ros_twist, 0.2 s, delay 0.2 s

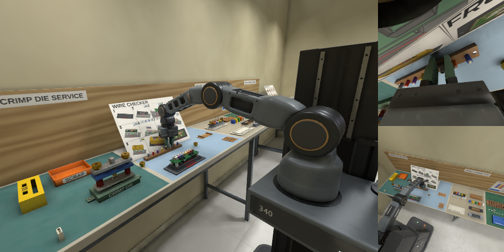R 87 -631 30, 0 -1 -100, -97 23 0, 17. Base. Camera 572 111 366, -63 -74 -26, -76 65 -3

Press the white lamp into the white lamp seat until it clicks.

twist: {linear: {x: 0.000, y: 0.000, z: 0.000}, angular: {x: 0.00, y: 0.00, z: 0.00}}
gripper: {position: 0.002}
cmd_vel: {linear: {x: 0.000, y: 0.000}, angular: {z: 0.00}}
